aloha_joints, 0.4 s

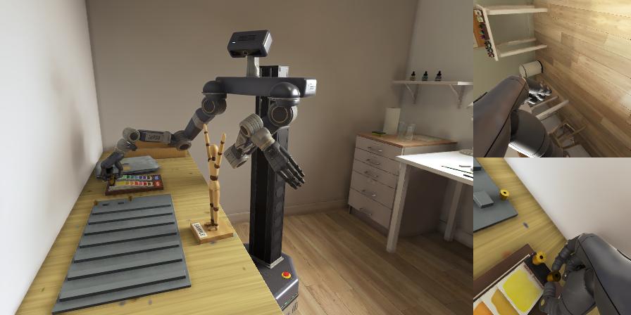R joints 70 47 -66 81 40 -65 4, 540 -425 49, -1 -1 -100, 99 -13 -1, 8, tips 18 31 106, 18 63 108, 6 43 68, -10 40 61, -22 40 54. L joints -69 45 80 135 -95 -94 -35, 199 341 186, -70 29 -65, -58 -76 29, 96, tips 15 12 123, 21 -106 124, 4 -106 125, -13 -107 122, -28 -104 102. Torso joints 515. Base. Camera 1057 882 533, -70 -66 -27, -69 72 1
[-1.199, 0.794, 1.405, 2.356, -1.666, -1.633, -0.617, 1.00, 0.015, 0.012, 0.123, 0.021, -0.106, 0.124, 0.004, -0.106, 0.125, -0.013, -0.107, 0.122, -0.028, -0.104, 0.102, 1.228, 0.829, -1.151, 1.419, 0.701, -1.134, 0.078, 0.08, 0.018, 0.031, 0.106, 0.018, 0.063, 0.108, 0.006, 0.043, 0.068, -0.010, 0.040, 0.061, -0.022, 0.040, 0.054, 0.515, 0.000, 0.000, 0.000]

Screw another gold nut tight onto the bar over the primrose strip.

[-1.202, 0.790, 1.412, 2.357, -1.660, -1.632, -0.615, 1.00, 0.015, 0.012, 0.123, 0.021, -0.106, 0.124, 0.004, -0.106, 0.125, -0.013, -0.107, 0.122, -0.028, -0.104, 0.102, 1.213, 0.938, -1.139, 1.219, 1.172, -1.135, -0.595, 0.00, 0.018, 0.038, 0.103, 0.019, 0.058, 0.105, 0.006, 0.043, 0.073, -0.010, 0.040, 0.064, -0.021, 0.039, 0.059, 0.516, 0.000, 0.000, 0.000]
